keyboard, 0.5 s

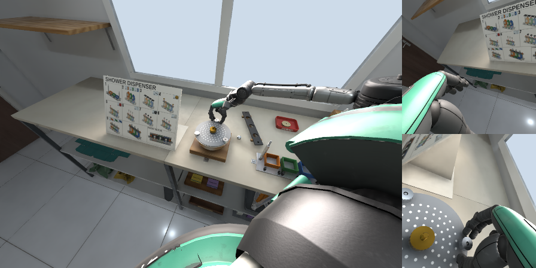R 89 445 522, 1 100 -1, -75 1 66, 32, tips 15 23 124, 23 70 125, 7 70 126, -10 40 66, -22 39 59. L -361 162 127, 0 100 0, 53 0 -85, 96, tips 15 12 123, 21 -106 124, 4 -106 125, -13 -107 122, -28 -104 102. Base. Head -32 45. Camera 554, 1 73 69, 100 -2 0

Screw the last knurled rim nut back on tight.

R> d2 f1 w1 k1 q45 l1
